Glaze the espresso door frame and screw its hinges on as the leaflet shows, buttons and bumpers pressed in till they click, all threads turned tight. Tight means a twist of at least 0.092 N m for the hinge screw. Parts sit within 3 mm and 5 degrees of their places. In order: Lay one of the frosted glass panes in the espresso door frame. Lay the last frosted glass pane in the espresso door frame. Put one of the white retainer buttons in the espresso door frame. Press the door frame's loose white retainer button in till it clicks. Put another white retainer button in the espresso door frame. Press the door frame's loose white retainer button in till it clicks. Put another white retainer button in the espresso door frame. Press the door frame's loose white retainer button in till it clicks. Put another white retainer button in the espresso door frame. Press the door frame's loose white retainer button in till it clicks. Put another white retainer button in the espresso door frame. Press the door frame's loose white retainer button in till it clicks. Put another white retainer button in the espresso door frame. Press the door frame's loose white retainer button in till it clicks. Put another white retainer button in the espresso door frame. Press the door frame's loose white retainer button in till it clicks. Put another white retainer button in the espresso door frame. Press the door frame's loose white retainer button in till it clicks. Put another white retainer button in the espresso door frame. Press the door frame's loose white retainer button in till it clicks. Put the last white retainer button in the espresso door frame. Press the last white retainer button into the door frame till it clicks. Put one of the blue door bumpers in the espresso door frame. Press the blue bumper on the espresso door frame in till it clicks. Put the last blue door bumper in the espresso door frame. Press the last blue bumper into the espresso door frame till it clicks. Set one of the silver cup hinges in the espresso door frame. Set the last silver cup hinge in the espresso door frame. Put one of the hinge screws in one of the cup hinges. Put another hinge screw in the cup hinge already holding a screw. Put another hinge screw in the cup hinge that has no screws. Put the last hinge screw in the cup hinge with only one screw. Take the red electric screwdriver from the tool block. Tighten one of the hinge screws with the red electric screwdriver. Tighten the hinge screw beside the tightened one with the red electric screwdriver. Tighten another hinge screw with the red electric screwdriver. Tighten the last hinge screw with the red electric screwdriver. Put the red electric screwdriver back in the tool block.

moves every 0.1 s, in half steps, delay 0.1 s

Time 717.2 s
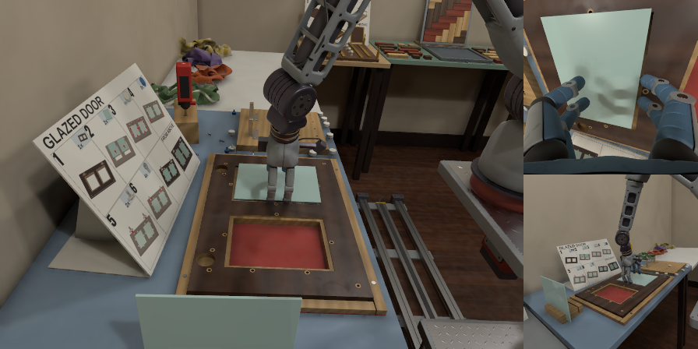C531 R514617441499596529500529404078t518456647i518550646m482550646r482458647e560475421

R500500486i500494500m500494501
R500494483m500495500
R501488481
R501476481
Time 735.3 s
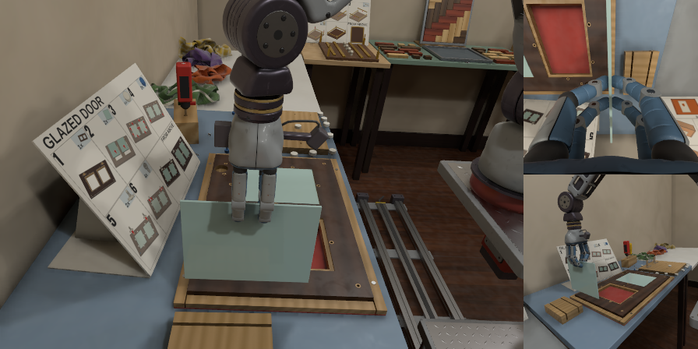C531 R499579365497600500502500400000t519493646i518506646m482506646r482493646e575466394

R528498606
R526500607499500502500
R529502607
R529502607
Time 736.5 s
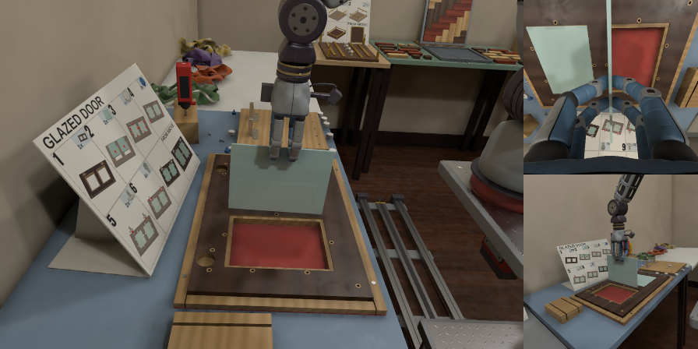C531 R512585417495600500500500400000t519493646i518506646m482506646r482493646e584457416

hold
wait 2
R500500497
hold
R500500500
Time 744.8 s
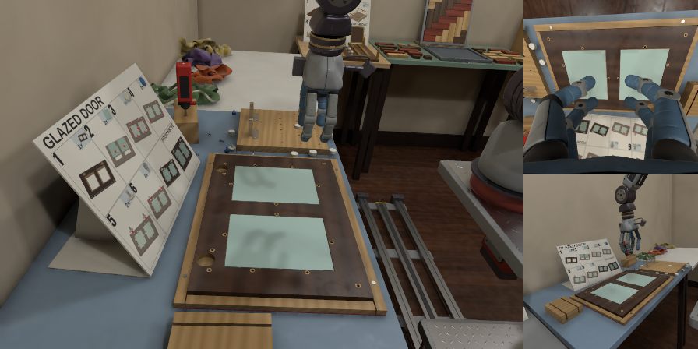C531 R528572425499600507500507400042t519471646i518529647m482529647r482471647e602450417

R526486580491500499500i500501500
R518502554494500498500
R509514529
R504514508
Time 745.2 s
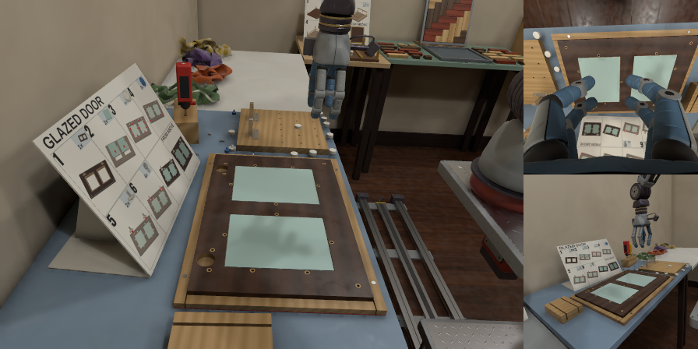C531 R533569441499600500499500400043t519470646i518530647m482530647r482470647e607449423

hold
hold
hold
B500497500
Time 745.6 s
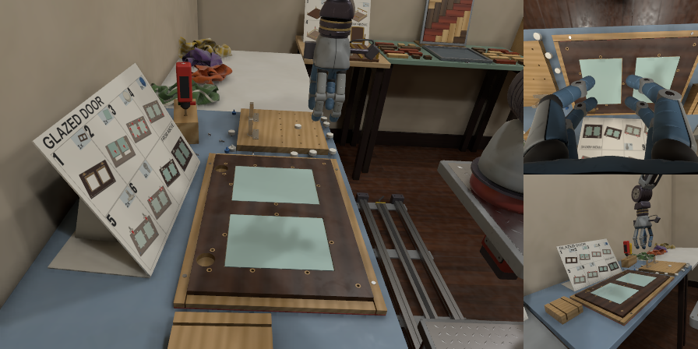C531 R534571442499600500500500400044t519470646i518530647m482530647r482470647e606449423

B500487500
B500473500
B500459500
B500448500
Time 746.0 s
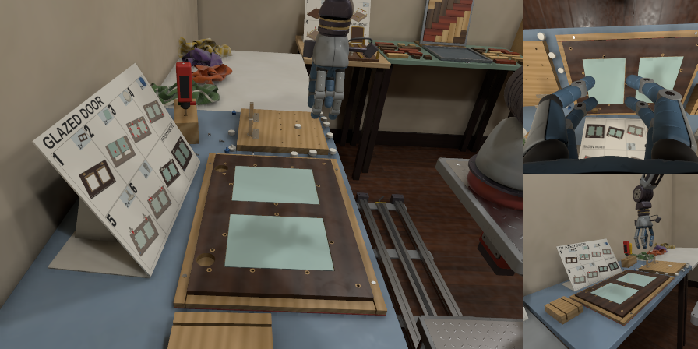C531 R534571447499600500500500400044t519470646i518530647m482530647r482470647e606449428

B500440500
B500435500
B500435500
B500439500
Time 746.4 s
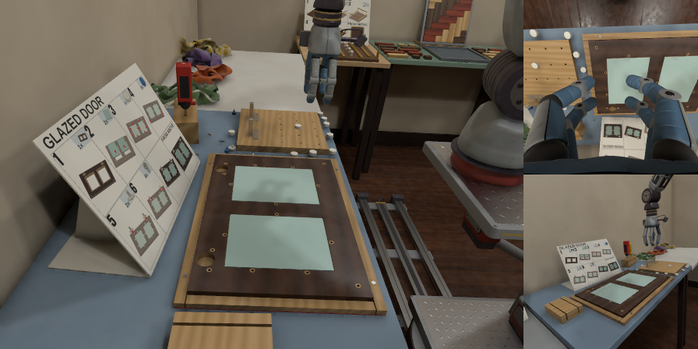C531 R534571470499600500500500400044t519470646i518530647m482530647r482470647e606449452

B500446500
B500456501
B500468501
B500483500
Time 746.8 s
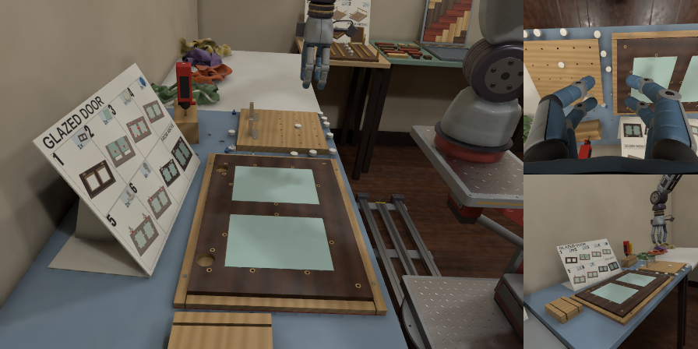C531 R534571493499600500500500400044t519470646i518530647m482530647r482470647e606449475

hold
hold
hold
hold
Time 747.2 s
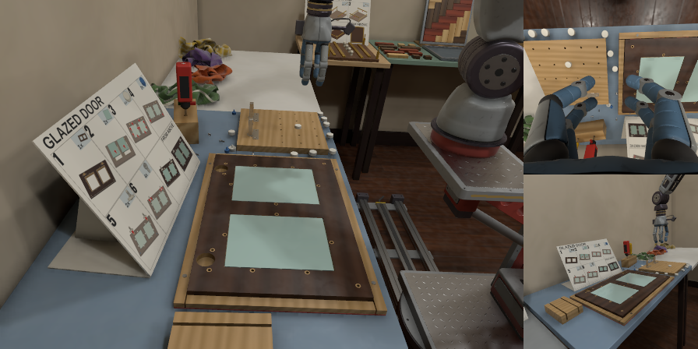C531 R534571497499600500500500400044t519470646i518530647m482530647r482470647e606449479

hold
hold
R497508500e497508500
R496524499e494522498
R496542499e491536499
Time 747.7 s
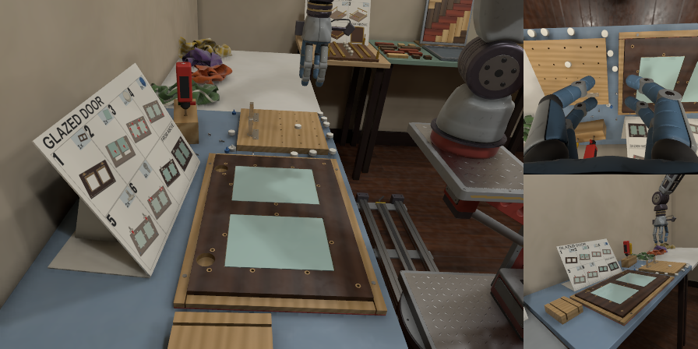C531 R534572497499600500500500400044t519470646i518530647m482530647r482470647e605449479

R497552500e488542499
R500554500e488542499
R500550500e492540497
R502542501e497540498
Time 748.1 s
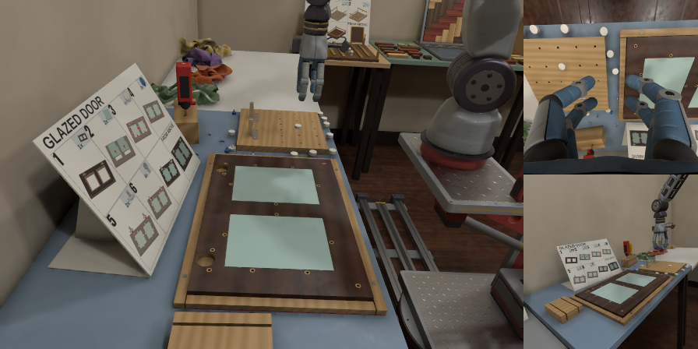C531 R533583497499600500500500400044t519470646i518530647m482530647r482470647e603457479

R502540501e500540497
R503542500e500540497
R503540500e502540497
R504526501e509534494
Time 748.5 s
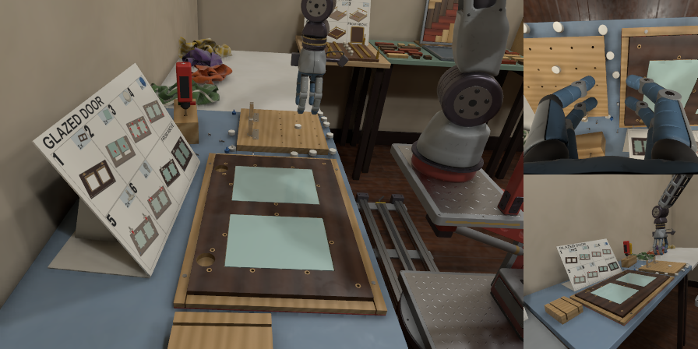C531 R533591497499600500500500400044t519470646i518530647m482530647r482470647e602466478

hold
R503500500
hold
hold
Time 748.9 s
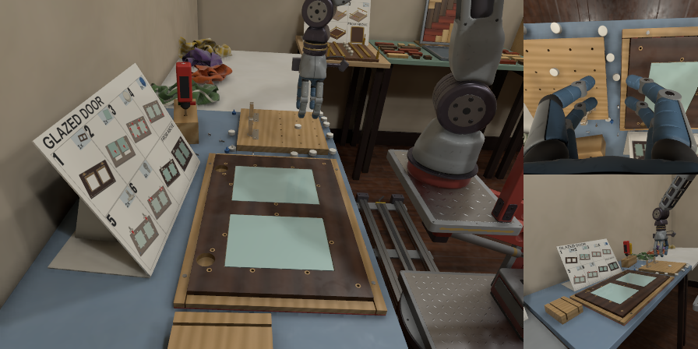C531 R534593497499600500500500400044t519470646i518530647m482530647r482470647e604470477

hold
R497492510t500502500i500497500m500497500r500503500
R496486527499502502500t500504500i500495500m500495500r500505500
R493496559500506503500t500504500i500495500m500495500r500505500
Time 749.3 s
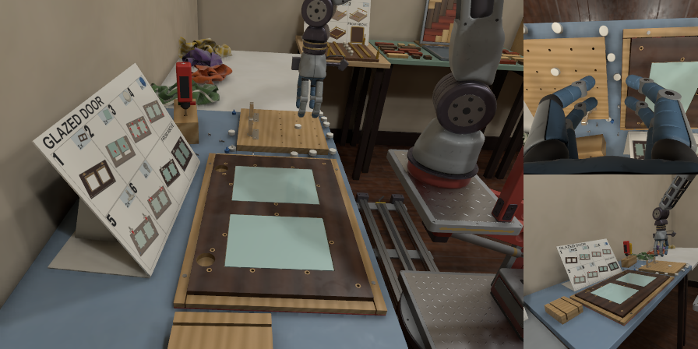C531 R534592499499600500500500400042t519471646i518529647m482529647r482471647e604470477

R490516586500508503500t500504500i500496500m500496500r500504500
R488532600501508506500t500506499i500490498m500490498r500510498
R488538600501508506500t500500501i500499500m500499500r500501500
R487546597501510506500t500502500i500496499m500496499r500504499
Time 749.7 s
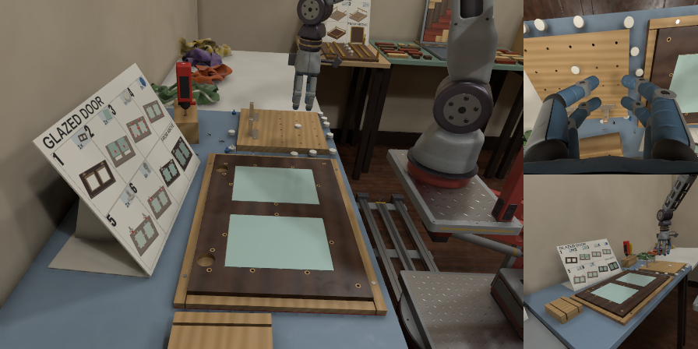C531 R532596516496600500494500400028t519477646i518521646m482521646r482479646e599471483

R488554592502510504500t500499501i500503501m500503501r500497501
R491562577504508505500
R493564559504506505500
R496554534
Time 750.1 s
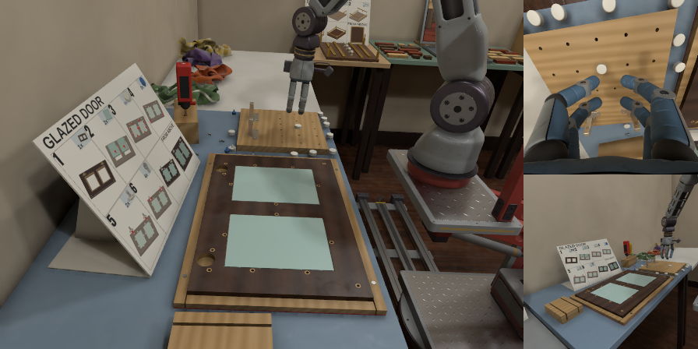C531 R530607534493600501488500401030t519477647i518523647m482523647r482477647e589476495

R498538513502502501500
R500520503
hold
hold
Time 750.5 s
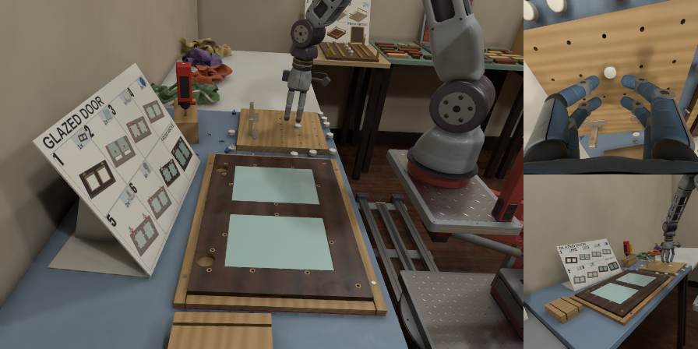C531 R529614537492600502487501401031t519477647i518523647m482523647r482477647e584480500

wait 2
R501516498
R503532500
R503538500
R500532500
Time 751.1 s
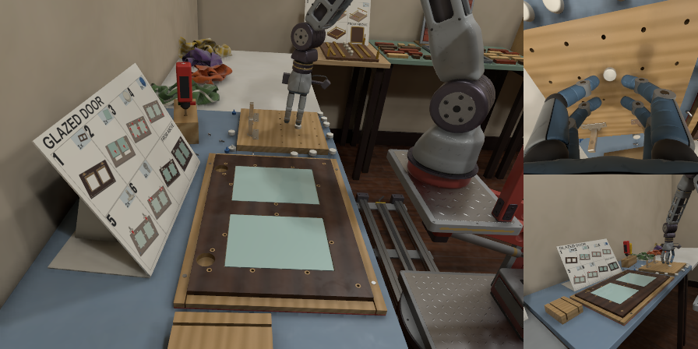C531 R530617537492600502487501401031t519477647i518523647m482523647r482477647e582481501

R500518500
R500508500
Rt500502500i500499500m500498500r500502500
Rt500506500i500495500m500495500r500505500
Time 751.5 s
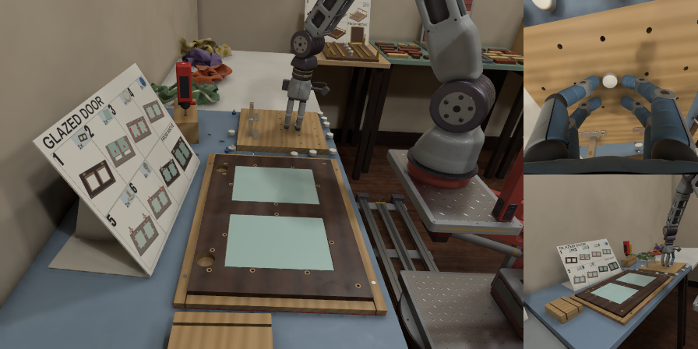C531 R530621537492600502487501401031t519477647i518523646m482523647r482477647e580483503

hold
Rt500506500m500495500r500505500
Rt500505500i500495500m500495500r500505500
Ri500495500
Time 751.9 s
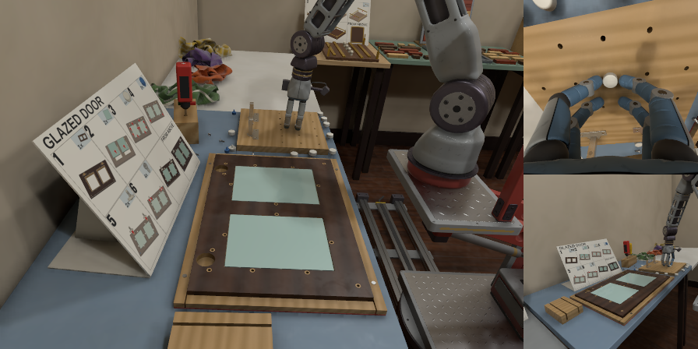C531 R530621537492600502487501401022t519481647i518519646m482518647r482482647e580483503

Rt500504499i500496499m500495499r500505499
Rt500507497i500493497m500492497r500507497
Ri500493497r500507497
Rt500508497i500492497m500493497r500507497
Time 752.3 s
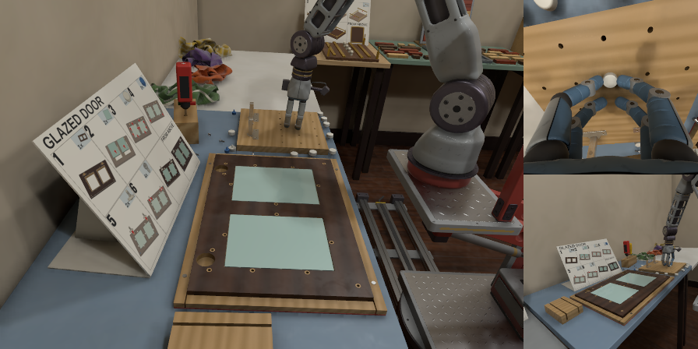C531 R530621537492600502487501401017t519483647i518516646m482513646r482487646e580483503

Rt500508497i500490497m500495498r500505498
Rt500509497i500489496m500495498r500505498
Rt500510497i500487496r500505499
R500498500m500495498r500505498
R500484500
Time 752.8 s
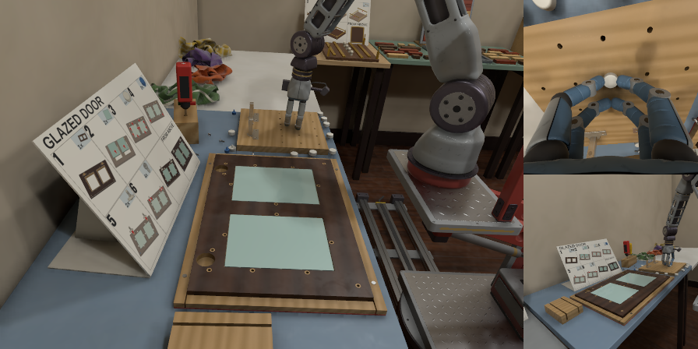C531 R530621537492600502487501401016t519485646i518516646m482507643r482493643e580483503

R499470494t500508497i500489496m500497499r500502499
R494462474500498500500t500502499i500498499m500506502r500493502
R490466446500496500500m500507503r500493503
R483474417500492500500
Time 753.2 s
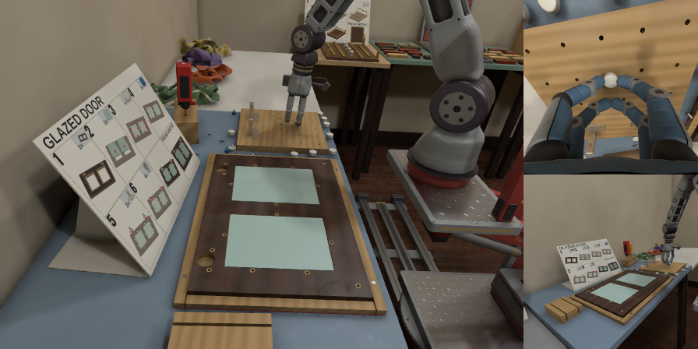C531 R529616535492600502487501401016t519485647i518516646m482507644r482493644e583480500

R480482400498490499500t500505499i500493498m500499500r500501500
R479488392498490499500t500507498i500489497m500494498r500506498
R479488392499490502500i500489496m500493497r500507497
R477492390499490502500i500491497m500496499r500504499
